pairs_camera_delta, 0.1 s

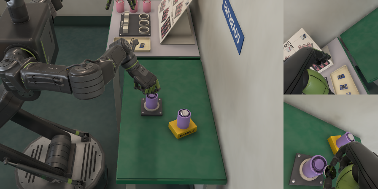R 20 -6 1247, -1 73 68, 92 27 -28, 17, tips 17 22 107, 18 63 108, 6 44 64, -10 42 57, -22 41 52. L -99 -402 1420, 0 73 68, -100 2 -2, 96, tips 15 12 123, 21 -106 124, 4 -106 125, -13 -107 122, -28 -104 102. Camera 952, 0 -73 -69

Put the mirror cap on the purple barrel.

R: position x=+12 y=-3 z=+4 rotation rx=+0.1 ry=-6.1 rz=-6.4 grip=-15 thumb thumb_x=+0 thumb_y=+2 thumb_z=-1 index index_x=+1 index_y=-5 index_z=-2 middle middle_x=+0 middle_y=+0 middle_z=+1 ring ring_x=+0 ring_y=+0 ring_z=+0 little little_x=+1 little_y=+0 little_z=+1 | L: position x=+0 y=+0 z=+0
